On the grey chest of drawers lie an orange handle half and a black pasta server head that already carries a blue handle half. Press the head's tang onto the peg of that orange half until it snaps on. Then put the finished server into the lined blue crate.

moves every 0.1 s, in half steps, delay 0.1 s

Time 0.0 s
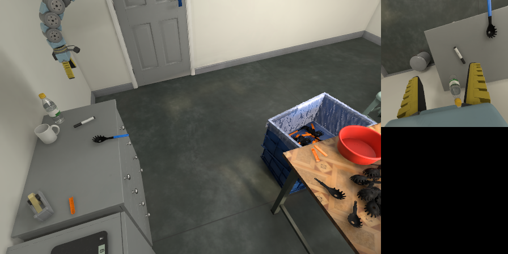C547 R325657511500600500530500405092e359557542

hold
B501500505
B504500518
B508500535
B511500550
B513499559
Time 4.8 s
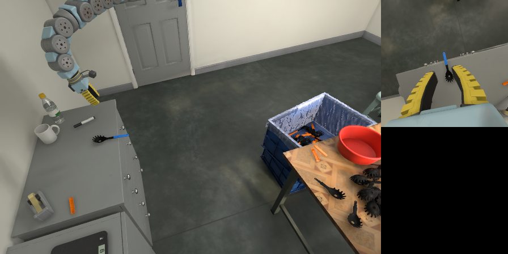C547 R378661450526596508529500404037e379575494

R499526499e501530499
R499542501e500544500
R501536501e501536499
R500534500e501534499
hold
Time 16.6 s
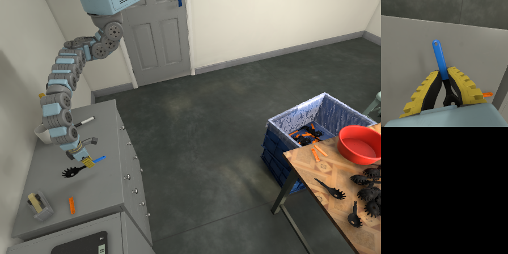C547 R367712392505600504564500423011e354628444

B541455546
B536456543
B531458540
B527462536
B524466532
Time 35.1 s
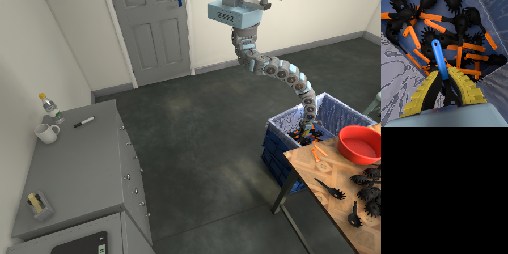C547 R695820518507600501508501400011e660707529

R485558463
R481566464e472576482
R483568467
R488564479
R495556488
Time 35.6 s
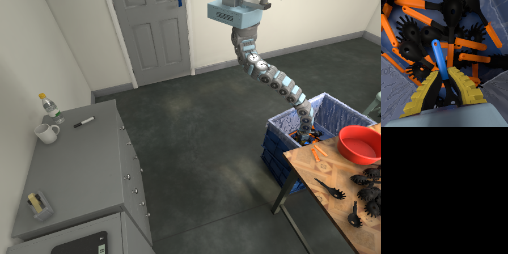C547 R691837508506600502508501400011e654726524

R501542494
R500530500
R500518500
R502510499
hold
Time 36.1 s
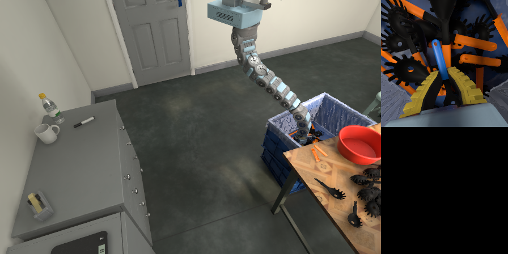C547 R690846507507600501508501400011e651741528

hold
hold
R500504500499500498536
hold
R502502499
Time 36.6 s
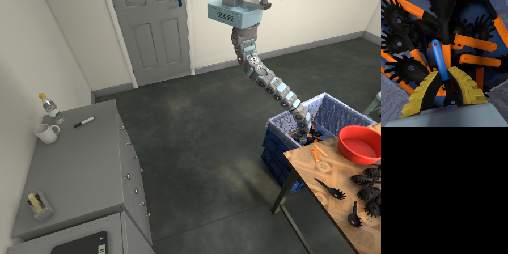C547 R690846507507600501508500400015e651741528

R501504504500500500500
hold
hold
R504496502
R503482503
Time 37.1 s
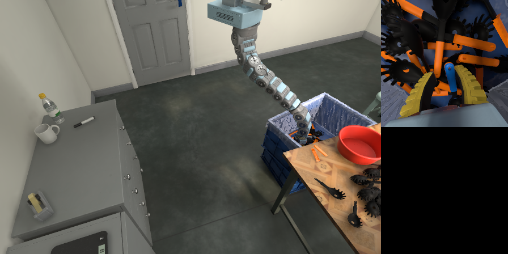C547 R690846507506600501508501400042e651741528

R506458501e503446479
R505432496e502424475
R502420496500500500508
R505412493
R509406492503500500523
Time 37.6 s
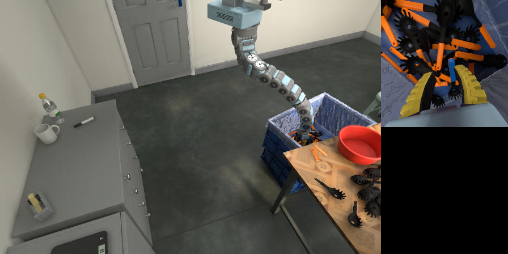C547 R691830507507600499508499400050e653724523

R511404488
R512406490504500502523e491430495
R514404491e487436497
R515404490503500500512e489436499
R514404489e483444498
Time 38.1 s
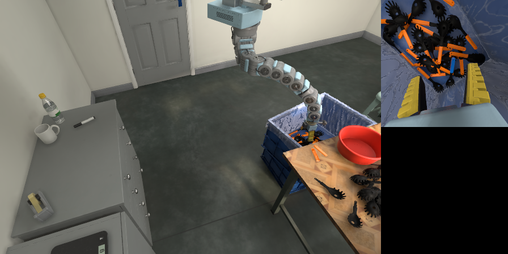C547 R693806504507600500508499400087e652701521

R514408491e489444499
R512418493e504434502
R512432493e517434504
R509448495e522446505
R506462498e515460506
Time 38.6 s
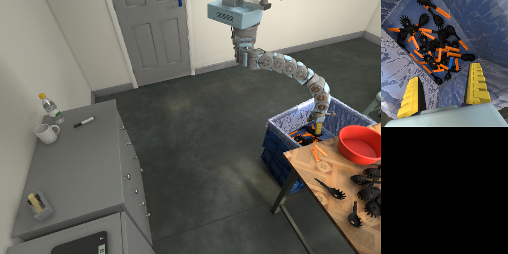C547 R697782501507600500508500400092e651684523

R503478500
R501490502
R500496500
hold
hold
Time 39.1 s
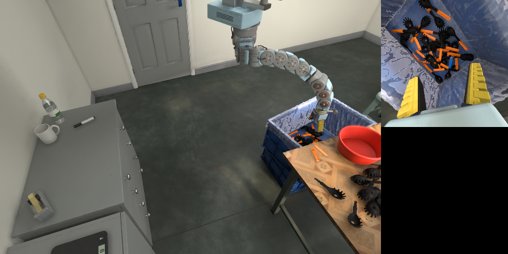C547 R697777501507600501508500400092e653678523

hold
hold
hold
hold
hold
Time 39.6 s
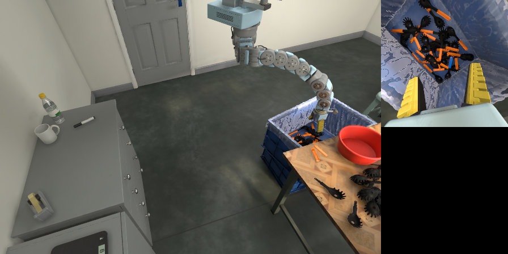C547 R697777501507600501508500400092e653678523

hold
hold
hold
hold
hold
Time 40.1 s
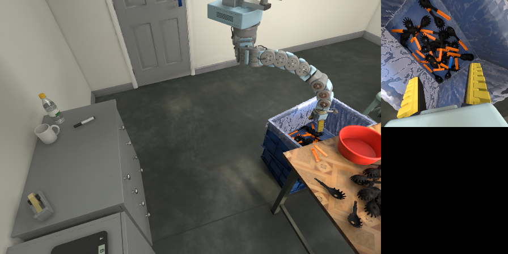C547 R697777501507600501508500400092e653678523

done
